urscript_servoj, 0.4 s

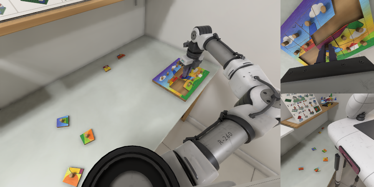R joints 77 97 -90 79 98 -91 -13, 715 -361 38, 0 1 -100, 26 -97 -1, 11. Torso joints 481. Base. Camera 245 -14 507, 62 -11 -77, -18 -98 0
servoj([1.3456, 1.6997, -1.5697, 1.3809, 1.7025, -1.5961, -0.2241])
rq_move(230)
set_torso([0.481])
set_base([0.000, 0.000, 0.0000])

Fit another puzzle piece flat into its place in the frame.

servoj([1.3505, 1.6896, -1.5746, 1.3850, 1.6937, -1.5896, -0.2257])
rq_move(255)
set_base([0.000, 0.000, 0.0001])
